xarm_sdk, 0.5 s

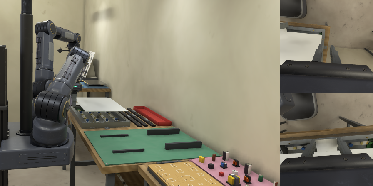R 238 352 92, 0 0 -100, 1 100 0, 59. L 270 580 241, 0 0 -100, 0 100 0, 21. Base. Camera -70 -1522 465, 35 92 -15, 94 -35 6
right.set_servo_cartesian([237.9, 352.3, 91.7, 179.9, 0.2, 179.5])
right.set_gripper_position(459)
left.set_servo_cartesian([269.5, 579.7, 241.2, -180.0, 0.0, 179.9])
left.set_gripper_position(162)
base.move(0.0, 0.0, 0.0)

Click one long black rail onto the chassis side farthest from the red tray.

right.set_servo_cartesian([238.0, 352.1, 57.8, 180.0, 3.7, 179.4])
right.set_gripper_position(383)
left.set_servo_cartesian([269.6, 579.8, 241.2, -180.0, 0.0, 179.9])
